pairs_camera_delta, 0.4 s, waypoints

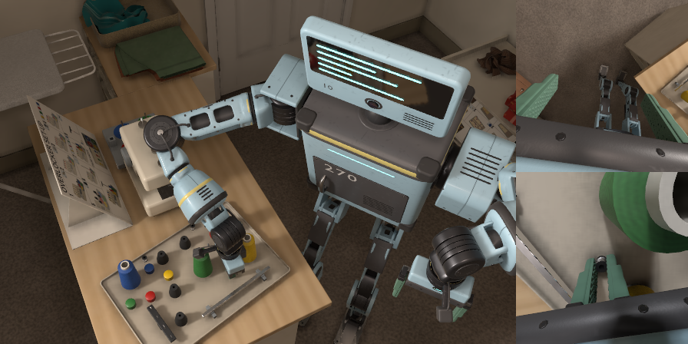R -80 289 1557, -1 62 78, -41 -72 56, 14. L 343 267 1093, -2 61 79, -90 -36 25, 110. Base. Camera 1430, 1 -61 -79

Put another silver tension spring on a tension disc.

R: position x=-10 y=-55 z=-47 rotation rx=+0.1 ry=+0.5 rz=+0.5 grip=-6 | L: position x=+0 y=+0 z=+0 rotation rx=+0.1 ry=+0.0 rz=+0.0 | base forward=-1 left=+0 turn_left=+0.0
